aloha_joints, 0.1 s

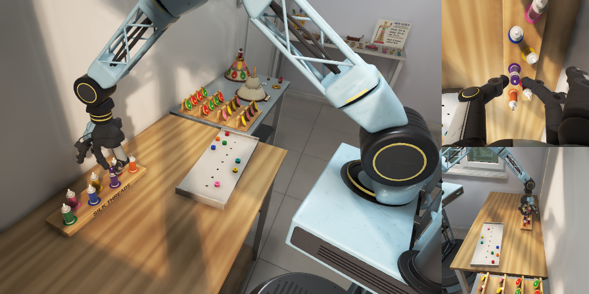R joints -15 48 5 90 -6 42 15, 767 237 102, 1 0 -100, 99 13 1, 25, tips 0 -25 176, 30 106 171, 0 23 178, -30 106 171. Torso joints 544. Camera 94 637 713, 44 -69 -58, -81 -58 6
[-0.260, 0.832, 0.094, 1.568, -0.104, 0.732, 0.270, 0.16, 0.000, -0.025, 0.176, 0.030, 0.106, 0.171, 0.000, 0.023, 0.178, -0.030, 0.106, 0.171, 0.544]

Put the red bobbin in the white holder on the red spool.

[-0.260, 0.823, 0.094, 1.568, -0.103, 0.740, 0.270, 0.17, 0.000, -0.025, 0.176, 0.030, 0.121, 0.160, 0.000, 0.022, 0.178, -0.030, 0.121, 0.160, 0.545]
